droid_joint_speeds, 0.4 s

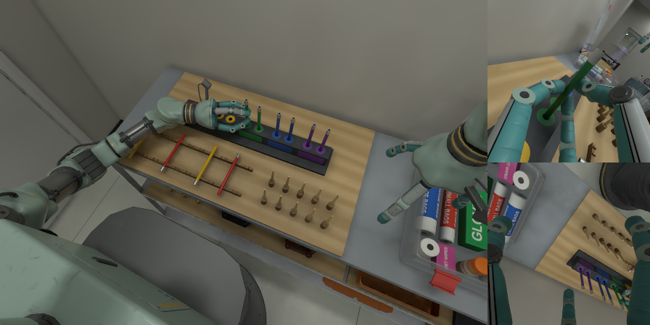R joints 108 59 -89 102 -125 130 80, 460 -349 1092, 0 0 -100, -13 99 0, 142, tips 0 -82 147, 71 41 147, -71 41 147. L joints 33 31 -36 81 -66 48 -122, 597 72 925, 41 -91 -2, -39 -19 90, 16, tips 0 17 146, 12 -7 147, -13 -10 147. Torso joints 370. Base. Camera 161 -168 1565, 40 24 -89, 45 -89 -4

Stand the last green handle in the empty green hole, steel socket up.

[0.00, 0.00, 0.00, 0.00, 0.00, 0.00, 0.00, 0.00, 0.000, 0.000, 0.000, 0.000, 0.000, 0.000, 0.000, 0.000, 0.000, -0.01, -0.02, 0.00, -0.04, 0.01, 0.02, -0.05, 1.00, 0.000, 0.000, 0.000, 0.000, 0.000, 0.000, 0.000, 0.000, 0.000, 0.000, 0.000, 0.000, 0.000]
